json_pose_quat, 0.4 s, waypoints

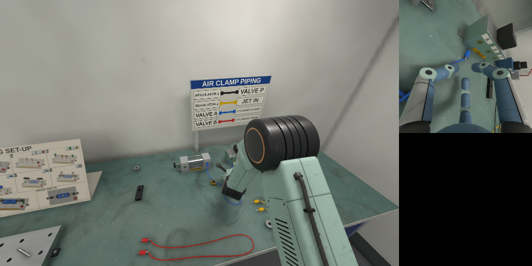R 573 -124 894, 73 -41 -54, -19 -89 41, 29, tips 0 -22 147, 19 11 147, -20 11 147. Base. Head -13 33. Camera 60 189 1528, 81 -19 -55, -23 -97 0
{"arm": {"position": [0.573, -0.124, 0.894], "rotation": [0.234, 0.878, 0.002, 0.417], "gripper": 0.029, "thumb": [0.000, -0.022, 0.147], "index": [0.019, 0.011, 0.147], "middle": [-0.020, 0.011, 0.147]}, "base": [0.000, 0.000, 0.000], "head": [-0.233, 0.584]}

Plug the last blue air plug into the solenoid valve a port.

{"arm": {"position": [0.628, -0.151, 0.887], "rotation": [0.186, 0.873, 0.093, 0.440], "gripper": 0.028, "thumb": [0.000, -0.021, 0.147], "middle": [-0.019, 0.010, 0.147]}}
